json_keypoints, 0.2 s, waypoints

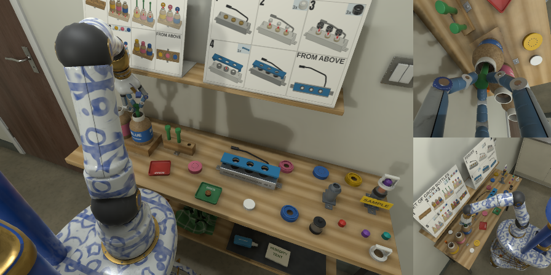R 468 228 216, 20 1 -98, -49 87 -9, 19, tips 0 -17 146, 15 8 146, -16 9 146. Base. Camera -171 -317 747, 70 27 -66, 36 -93 0
{"arm": {"points": [443.8, 226.7, 333.8, 477.2, 211.1, 218.0, 458.4, 244.7, 214.5], "thumb": [0.0, -17.1, 145.8], "index": [14.6, 8.5, 146.2], "middle": [-15.7, 9.0, 145.8]}, "base": [0.0, 0.0, 0.000]}

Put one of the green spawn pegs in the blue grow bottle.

{"arm": {"points": [443.6, 226.7, 314.5, 473.7, 217.7, 198.1, 462.1, 238.4, 195.9], "thumb": [0.0, -5.5, 140.2], "index": [-0.8, -0.5, 137.2], "middle": [-1.3, -0.5, 137.8]}, "base": [0.0, 0.1, 0.000]}
